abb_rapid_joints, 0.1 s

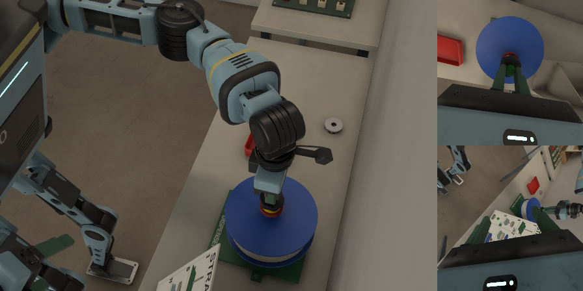R joints 88 85 -56 135 -57 61 -111, 343 -220 323, 10 72 -69, 37 61 70, 88. L joints 108 7 -85 51 85 -92 44, 624 75 204, 0 0 -100, 1 -100 0, 19. Torso joints 457. Base. Camera 717 -393 1020, -23 54 -81, 95 32 -5
T_ROB_R: MoveAbsJ [87.9,84.9,-56.0,134.6,-56.7,60.6,-110.6], vmax, fine, tool0;
T_ROB_R: g_MoveTo 88.0;
T_ROB_L: MoveAbsJ [107.5,7.2,-84.6,50.9,84.5,-92.1,44.1], vmax, fine, tool0;
T_ROB_L: g_MoveTo 18.8;
Set_torso [457.5];
Set_base [0.0,0.0,0.0];

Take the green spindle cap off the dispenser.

T_ROB_R: MoveAbsJ [87.0,86.4,-56.3,134.7,-55.0,58.9,-112.3], vmax, fine, tool0;
T_ROB_L: MoveAbsJ [108.0,7.1,-84.3,50.9,84.6,-92.6,44.2], vmax, fine, tool0;
T_ROB_L: g_MoveTo 0.0;
Set_base [0.1,0.1,0.0];
